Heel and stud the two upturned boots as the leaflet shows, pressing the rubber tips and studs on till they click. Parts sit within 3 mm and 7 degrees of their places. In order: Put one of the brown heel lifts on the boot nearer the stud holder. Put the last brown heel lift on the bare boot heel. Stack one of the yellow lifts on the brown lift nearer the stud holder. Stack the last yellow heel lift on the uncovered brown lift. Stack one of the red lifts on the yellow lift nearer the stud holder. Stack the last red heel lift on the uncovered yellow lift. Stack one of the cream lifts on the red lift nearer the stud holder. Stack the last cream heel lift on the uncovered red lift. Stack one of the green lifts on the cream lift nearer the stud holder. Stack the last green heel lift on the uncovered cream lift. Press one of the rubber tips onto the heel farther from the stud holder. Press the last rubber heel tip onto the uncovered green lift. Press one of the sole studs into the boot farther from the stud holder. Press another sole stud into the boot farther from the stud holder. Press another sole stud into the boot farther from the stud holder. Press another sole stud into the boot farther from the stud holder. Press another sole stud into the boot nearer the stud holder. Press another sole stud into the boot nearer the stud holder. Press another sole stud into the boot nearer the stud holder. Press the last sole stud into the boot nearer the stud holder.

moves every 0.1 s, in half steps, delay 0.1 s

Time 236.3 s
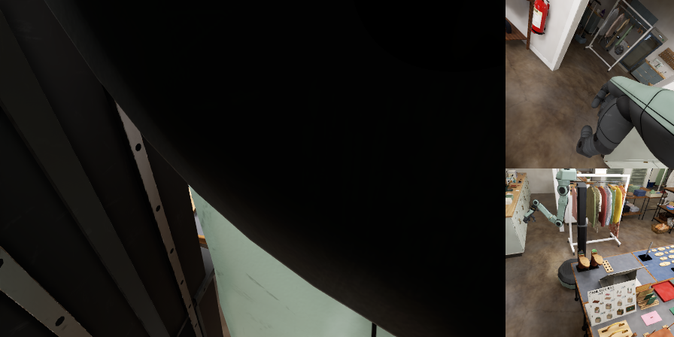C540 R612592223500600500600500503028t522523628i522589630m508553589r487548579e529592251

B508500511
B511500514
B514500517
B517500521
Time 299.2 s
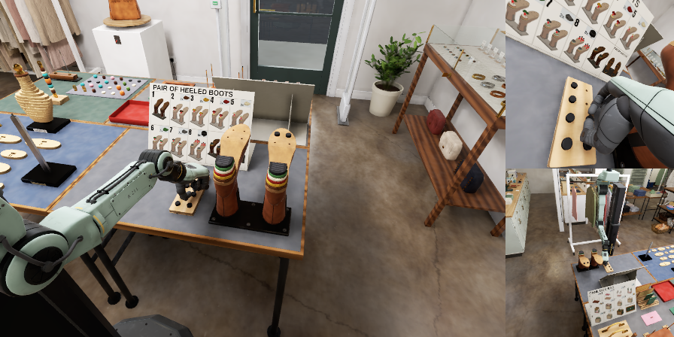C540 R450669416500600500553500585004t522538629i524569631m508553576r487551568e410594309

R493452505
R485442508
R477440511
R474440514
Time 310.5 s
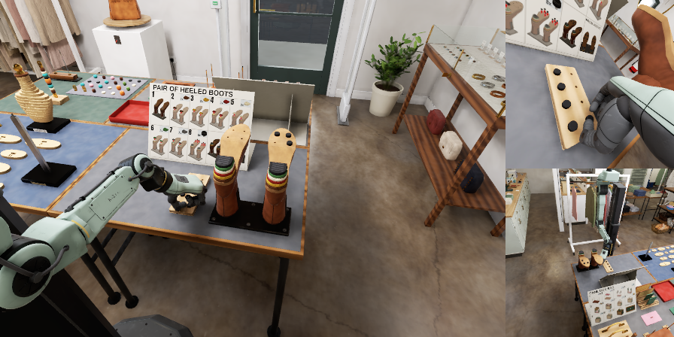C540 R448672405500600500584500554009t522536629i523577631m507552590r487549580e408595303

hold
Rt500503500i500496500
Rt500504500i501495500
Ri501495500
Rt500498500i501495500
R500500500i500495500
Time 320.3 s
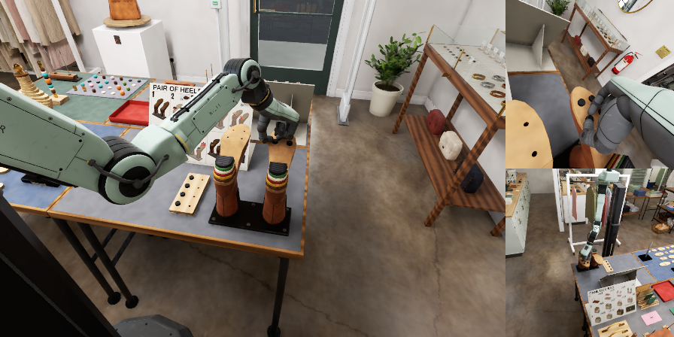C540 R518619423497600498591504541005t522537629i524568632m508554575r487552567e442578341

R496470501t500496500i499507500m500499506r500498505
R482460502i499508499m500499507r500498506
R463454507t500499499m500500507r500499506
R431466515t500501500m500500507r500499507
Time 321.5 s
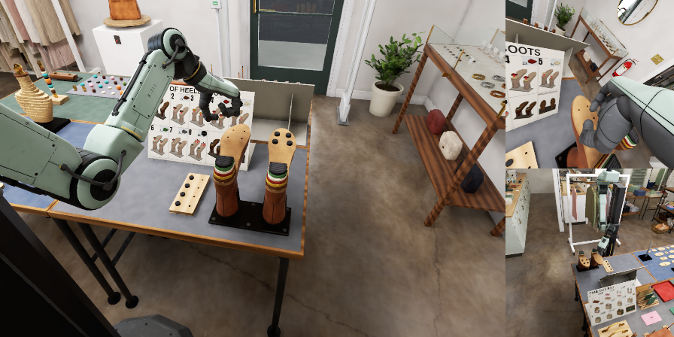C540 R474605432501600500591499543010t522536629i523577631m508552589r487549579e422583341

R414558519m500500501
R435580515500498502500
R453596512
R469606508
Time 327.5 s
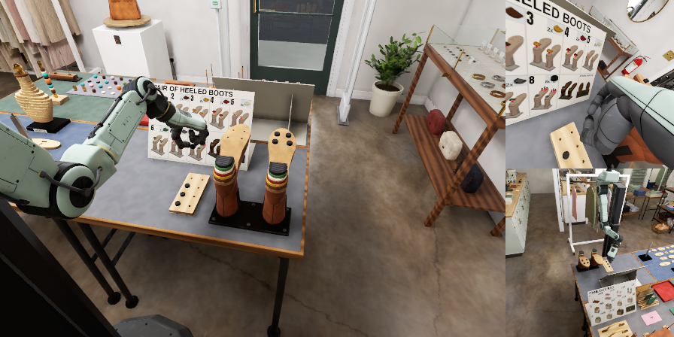C540 R450635440500600501590500544004t522537629i525568632m508554576r486552567e412586338

R519436504
R521438503500502500500
R524440501
R528442498500502500500
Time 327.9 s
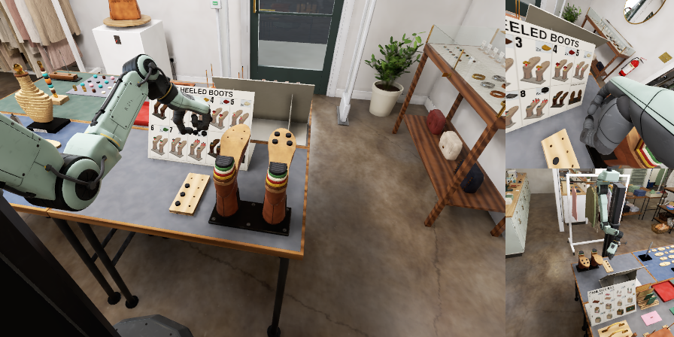C540 R455621441500600500590500543004t522537629i525568632m508554576r486552567e414585341

R532442500
R538450499498502500500
R546458498498504500500
R556470495
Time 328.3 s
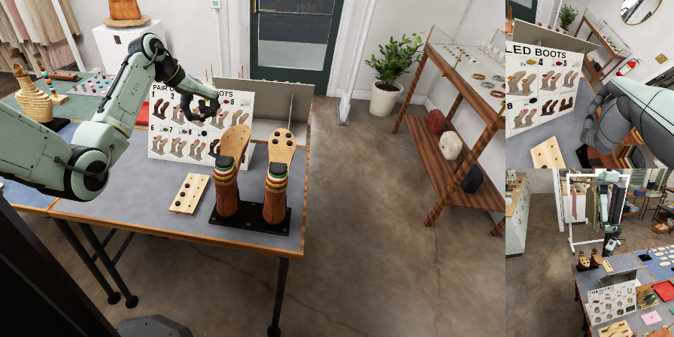C540 R462609441499600500591500542004t522537629i525568632m508554576r486552567e418582345

R562482494500502498500
R564492494500502498500
R564498494500504500500
R566502493
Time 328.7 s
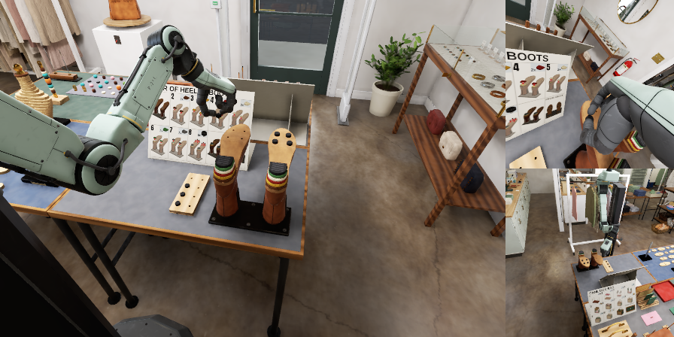C540 R476606439500600500592500540004t522537629i525568632m508554576r486552567e423580347

R566506493
R561512492500502498500
R557520492
R540526495502502500500
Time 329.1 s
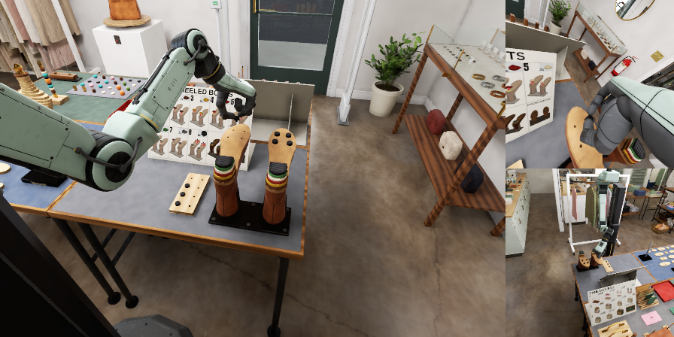C540 R490608438500600499592501538004t522537629i525568632m508554576r486552567e429578348

R520530497
R508520499
hold
hold
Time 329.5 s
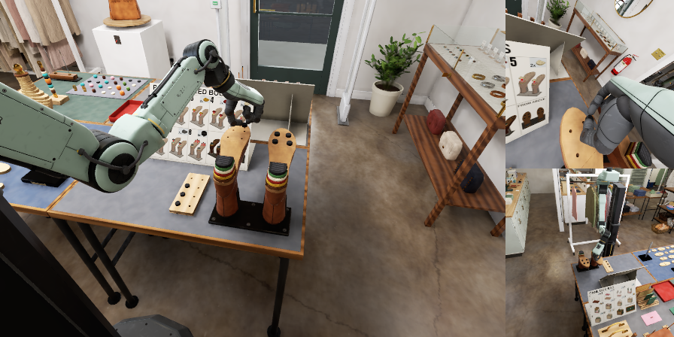C540 R495613437499600500593501538004t522537629i525568632m508554576r486552567e432578348

hold
hold
R496506503498500500500
R492512503
R496512503498500500500
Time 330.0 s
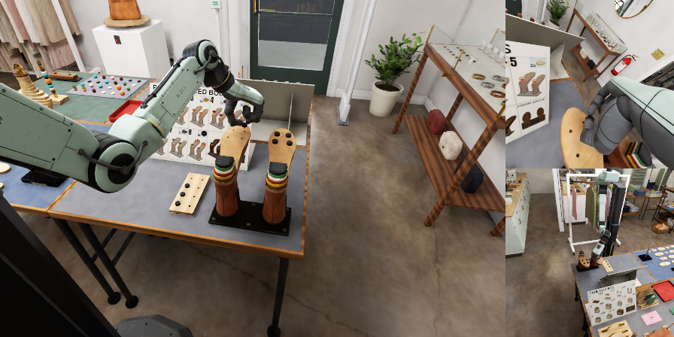C540 R494614438499600499593501538004t522537629i525568632m508554576r486552567e432578348

R500510500
R502506500
R504506497
R504504497
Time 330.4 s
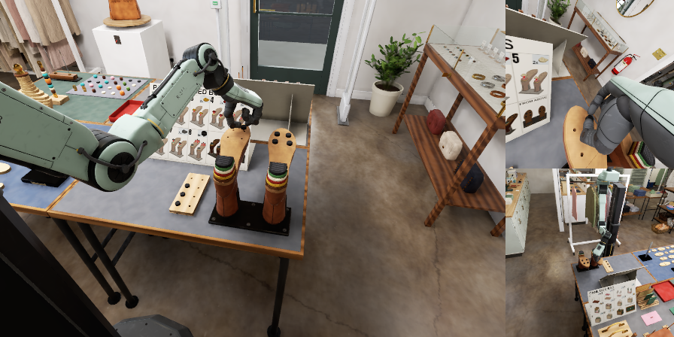C540 R494616438499600498593501538004t522537629i525568632m508554576r486552567e431578348

hold
R500502500
R500504500
R500504500
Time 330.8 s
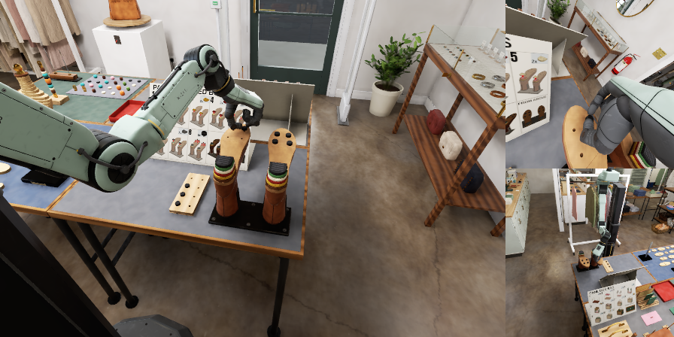C540 R494617438499600498593501538004t522537629i525568632m508554576r486552567e431578348

R500504500t502509496
hold
hold
hold
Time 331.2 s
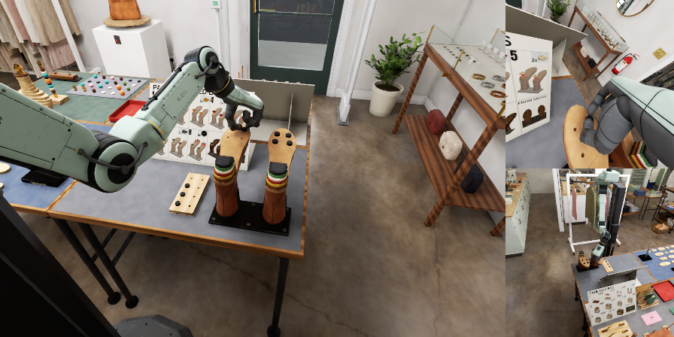C540 R494618438499600498593501538005t523537629i525568632m508554576r486552567e431578348

R500502500
R500506500
R500510500
R500508500
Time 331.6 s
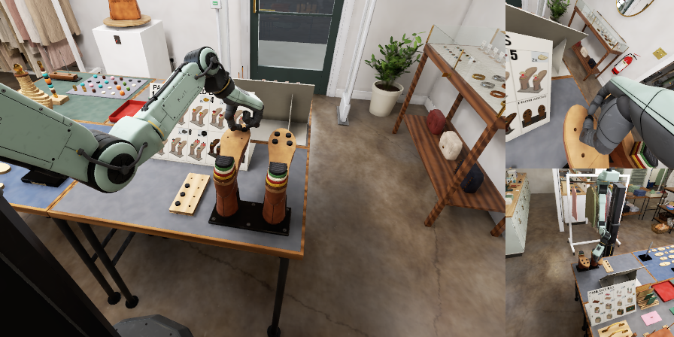C540 R494618438499600499593501538005t523537629i525568632m508554576r486552567e431578348

R500508500
hold
hold
R500504500t501505498i501495497
R498502500t500500501i500499500
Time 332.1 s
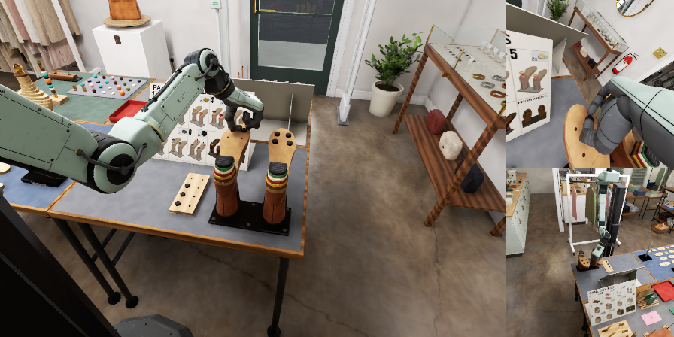C540 R494619438499600499593501538005t523537629i525567631m508554576r486552567e431578347

R498498500t500499500i500501500
R498492500
R500480500t500498500i500502500
R498470500t500498500i500503500m500499502r500499502
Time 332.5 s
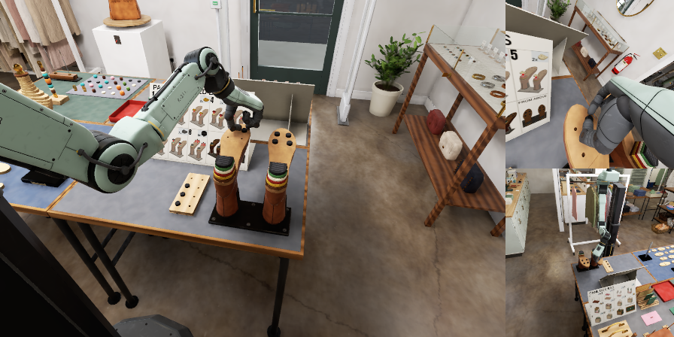C540 R494618438499600498593501538006t523536629i525568631m508554576r486552567e431578347

R484458500t500495499i499509499m500499506r500498505
R466452499t500498499i499507499m500500507r501497508
R433462497500498500500t499500500m500500507r501498508
R403478497500496500500t499502500m500500507r501499506
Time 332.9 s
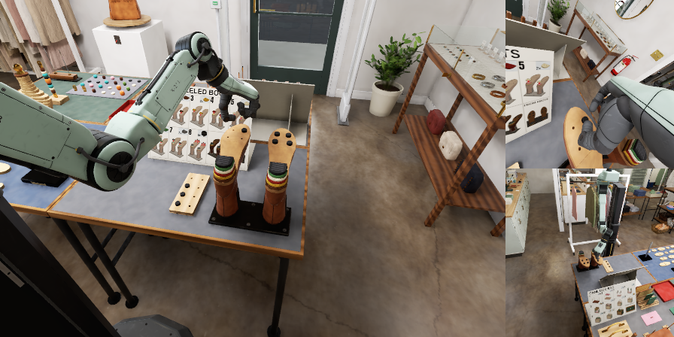C540 R489608438500600499593501538013t523533628i524576631m508553582r486549574e430578348

R390492494500496500500t499503500m500499506r500500504
R390506494500496500500
R400534491500496500500
R412560489500496500500r500500501
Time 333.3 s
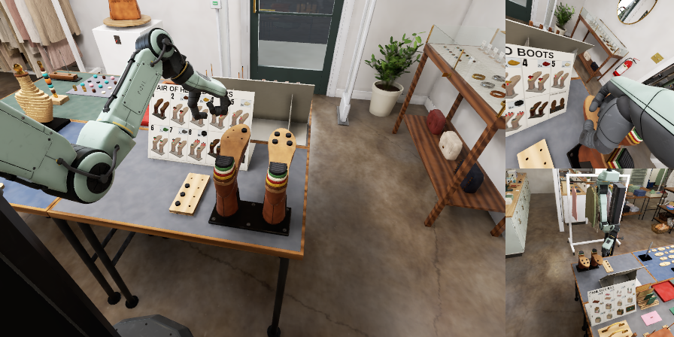C540 R466608437501600500591499541010t522536629i524577631m508552589r487548579e420582344

R432582487
R448596487500496502500
R460602485
R466604484500498500500
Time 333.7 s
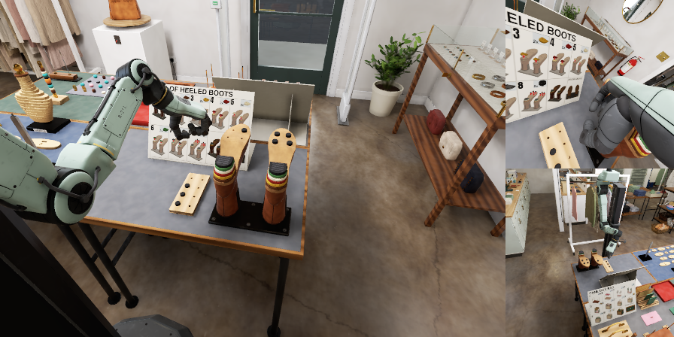C540 R451626434500600500590500543009t522536629i524577631m508552589r487548580e413587335

R469606482500498500500
R469604482
R474600483500498502500
R478592485502496500500
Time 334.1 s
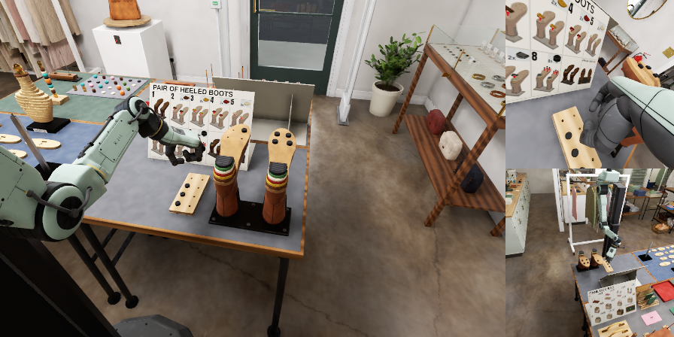C540 R445649430500600499590500544009t522536629i524577631m508552589r487548580e410590328

R487568490502498500500
R494542497
R498520500
R500510500
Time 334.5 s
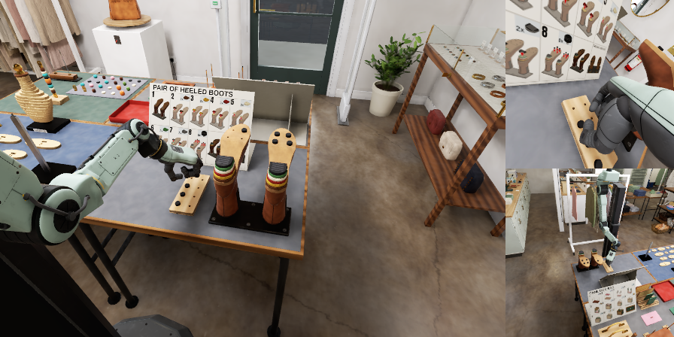C540 R442663428500600500589500545009t522536629i524577631m508552589r487548580e409590327

hold
R500500500
hold
hold
R500518500
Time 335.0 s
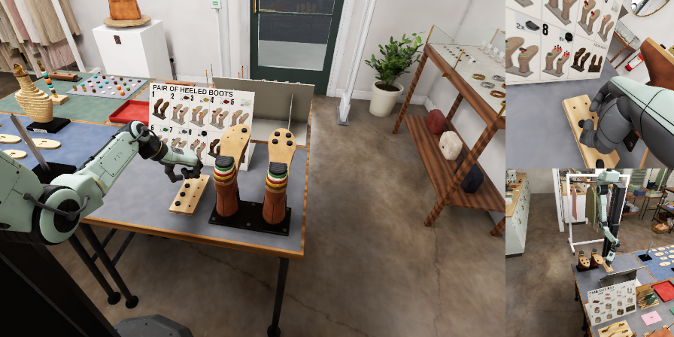C540 R442664429500600500589500545009t522536629i524577631m508552589r487548580e409590327

R500534498
R500536498
R500530500
R500520500
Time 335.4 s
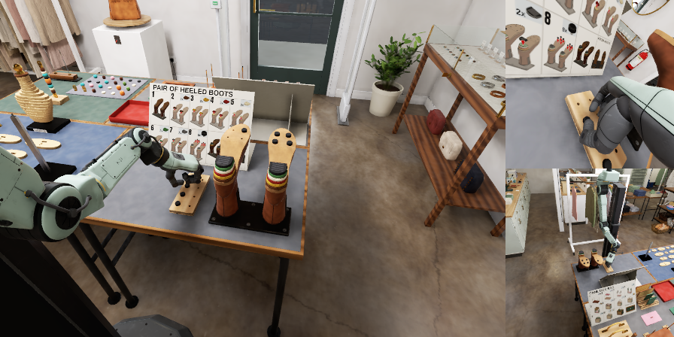C540 R442670428500600500589500545009t522536629i524577631m508552589r487548580e409590328

R500510500
R500504500
hold
hold
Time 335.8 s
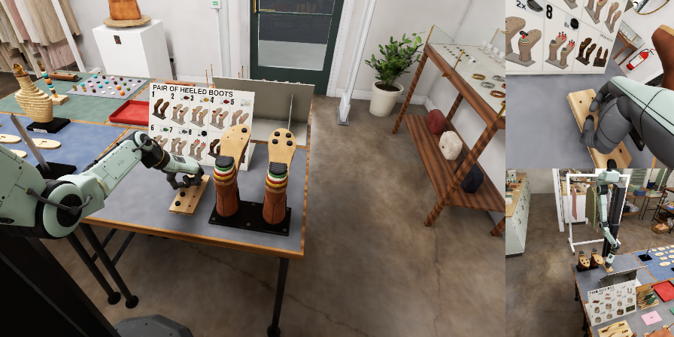C540 R442672429500600500589500545009t522536629i524577631m508552589r487548580e409590329

Rt500501500i500498500
Rt500504500i500495500
Ri500495500
Ri500495500
Rt500498500i500495500
Ri501495500
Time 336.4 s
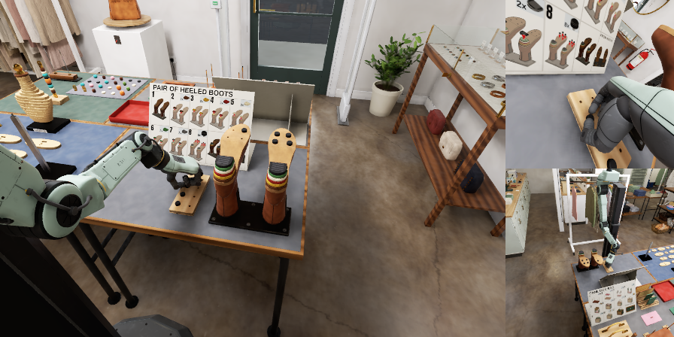C540 R442672428500600500589500545004t522539629i524571631m508552589r487548580e409590329

Rt500499500i500499500
Rt500503498i500499498m500500499r500500499
Rt501505498i501498498m500500496r500500496
Rt501503499
